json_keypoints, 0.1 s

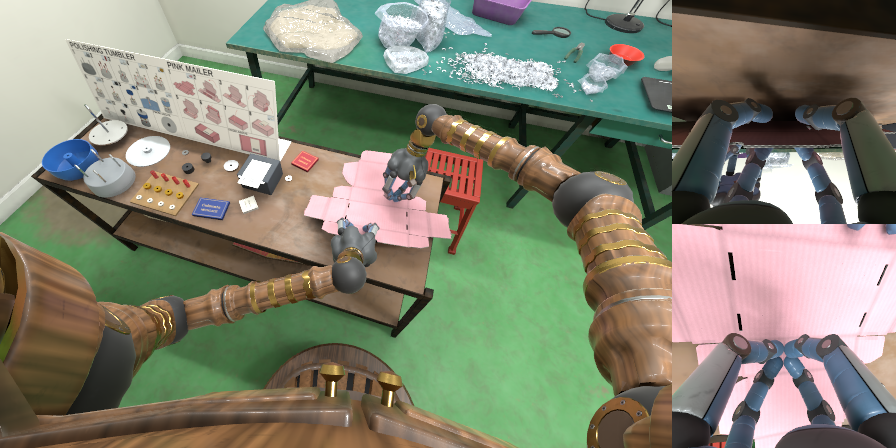R 727 -100 54, -21 19 -96, 72 70 -2, 8, tips 0 -14 176, 13 0 175, 0 13 175, -16 1 177. L 555 8 51, 74 -3 -67, -44 73 -52, 48, tips 0 34 179, 34 0 179, 0 -34 179, -34 0 179. Base. Camera 105 9 855, 51 7 -85, 14 -99 0
{"right": {"points": [752.9, -122.8, 169.0, 717.2, -109.1, 54.4, 737.0, -89.9, 53.8], "thumb": [0.0, -14.0, 176.2], "index": [13.3, 0.4, 175.1], "middle": [-0.2, 13.2, 175.4], "ring": [-16.4, 0.7, 176.7]}, "left": {"points": [466.3, 11.8, 131.2, 540.2, 32.8, 33.0, 570.3, -16.5, 68.5], "thumb": [0.0, 33.9, 178.6], "index": [33.7, -0.2, 178.8], "middle": [0.1, -33.6, 178.9], "ring": [-33.7, 0.0, 178.9]}, "base": [0.0, 0.0, 0.000]}

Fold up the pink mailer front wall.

{"right": {"points": [708.2, -119.4, 170.2, 672.2, -111.3, 54.9, 695.6, -88.6, 53.8], "thumb": [0.0, -17.3, 178.2], "index": [18.0, 0.2, 177.9], "middle": [-0.3, 16.9, 177.7], "ring": [-18.0, 0.1, 177.9]}, "left": {"points": [465.6, 13.9, 129.0, 538.4, 34.7, 29.8, 568.9, -14.5, 65.2], "thumb": [0.0, 33.9, 178.5], "index": [33.3, -0.3, 178.7], "ring": [-33.4, 0.0, 178.8]}, "base": [-0.1, 0.0, -0.001]}
